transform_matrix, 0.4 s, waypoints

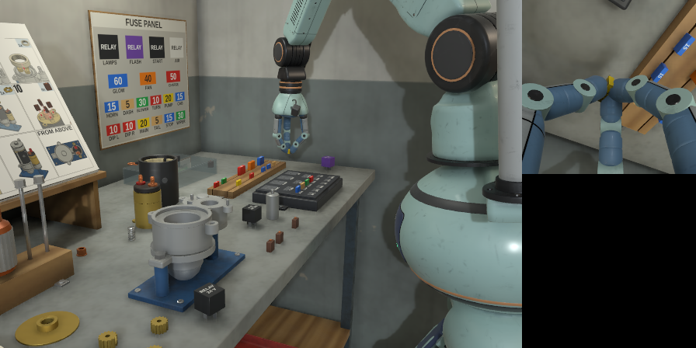R 417 -315 75, 1 -1 -100, 100 1 1, 0, tips 0 -10 144, 5 5 144, -5 5 144. Base. Camera -36 836 329, 41 -88 -26, -91 -42 0
matrix: -0.012 1.000 0.011 0.417 1.000 0.012 -0.010 -0.315 -0.010 0.011 -1.000 0.075; gripper: 0.000; thumb: 0.000 -0.010 0.144; index: 0.005 0.005 0.144; middle: -0.005 0.005 0.144
base: 0.000 0.000 0.000

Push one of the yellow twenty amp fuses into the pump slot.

matrix: -0.011 1.000 0.006 0.352 1.000 0.011 -0.006 -0.251 -0.006 0.006 -1.000 0.075; gripper: 0.045; thumb: 0.000 0.022 0.120; index: -0.030 -0.018 0.105; middle: 0.031 -0.018 0.104
